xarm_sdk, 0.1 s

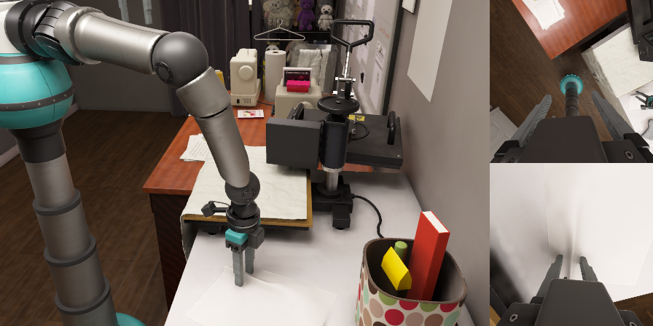R 81 -544 938, 0 0 -100, -100 -4 0, 34. L 338 -26 1409, 0 0 -100, 0 -100 0, 80. Camera -480 -925 1583, 73 49 -47, 55 -84 -1
right.set_servo_cartesian([80.8, -544.1, 937.9, -180.0, -0.1, -87.5])
right.set_gripper_position(358)
left.set_servo_cartesian([338.1, -26.0, 1408.8, 179.9, 0.0, 0.1])
left.set_gripper_position(850)

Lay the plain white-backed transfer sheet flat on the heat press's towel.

right.set_servo_cartesian([78.5, -542.9, 934.9, -179.9, 0.2, -87.6])
right.set_gripper_position(287)
left.set_servo_cartesian([338.3, -27.0, 1408.9, 179.9, 0.0, 0.1])
